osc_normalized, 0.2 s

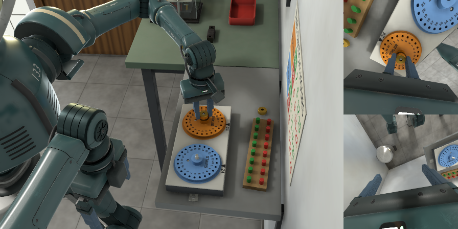R 344 -92 247, 0 0 -100, 0 100 0, 110. L 387 328 74, 0 0 -100, -83 -55 0, 25. Base. Camera 653 -404 885, -31 62 -72, 93 36 -9

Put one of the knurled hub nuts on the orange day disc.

[0.000, 0.000, 0.000, 0.000, 0.000, 0.000, -1.00, 0.000, 0.000, 0.000, 0.000, 0.002, -0.648, 0.72, 0.000, 0.000, 0.000]
